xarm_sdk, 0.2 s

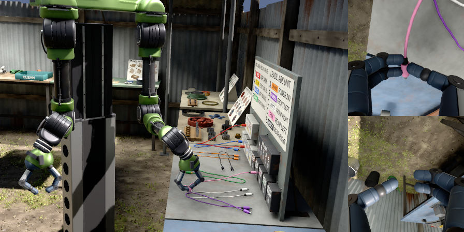R 370 -419 193, 26 -4 -97, 17 99 0, 24, tips 0 -21 130, 12 20 130, -12 20 130. L 470 163 90, 14 -5 -99, 40 92 1, 4, tips 0 9 126, 12 -12 130, -12 -12 130. Base. Camera 1520 -829 766, -74 63 -24, 64 77 5
right.set_servo_cartesian([370.1, -419.5, 193.4, 179.9, 15.1, 170.0])
right.set_gripper_position(162)
right.move_thumb(0.0, -21.0, 129.6)
right.move_index(11.5, 19.9, 130.5)
right.move_middle(-11.5, 20.4, 130.5)
left.set_servo_cartesian([469.9, 163.5, 89.5, 179.5, 8.8, 156.5])
left.set_gripper_position(27)
left.move_thumb(0.0, 9.5, 125.7)
left.move_index(11.5, -11.6, 130.0)
left.move_middle(-11.5, -11.6, 130.4)
base.move(0.0, 0.0, 0.0)

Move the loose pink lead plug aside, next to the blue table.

right.set_servo_cartesian([369.8, -419.4, 193.4, 179.9, 15.1, 170.0])
right.set_gripper_position(163)
right.move_thumb(0.0, -21.7, 129.3)
right.move_index(11.5, 20.2, 130.2)
right.move_middle(-11.5, 20.3, 130.4)
left.set_servo_cartesian([481.7, 152.5, 50.9, 179.3, 9.3, 151.9])
left.set_gripper_position(0)
left.move_thumb(0.0, -5.0, 116.0)
left.move_index(11.5, 2.8, 121.6)
left.move_middle(-11.5, 3.6, 121.2)
base.move(0.1, 0.0, 0.0)
